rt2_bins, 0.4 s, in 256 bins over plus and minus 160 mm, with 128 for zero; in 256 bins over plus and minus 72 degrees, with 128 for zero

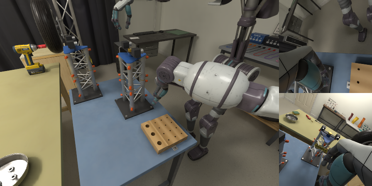R 561 -380 1134, 0 0 -100, 100 0 0, 28, tips 21 34 153, 34 83 154, 9 82 155. L 522 43 811, 41 -2 -91, 56 79 24, 0, tips 21 -51 152, 25 -68 155, 8 -55 85. Base. Camera 797 528 1283, -29 -75 -60, -93 36 -1

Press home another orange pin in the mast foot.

0 128 128 128 128 128 128 196 128 128 128 128 128 128 128 128 128 126 127 128 129 126 124 254 128 128 128 128 128 128 128 128 128 128 128 128
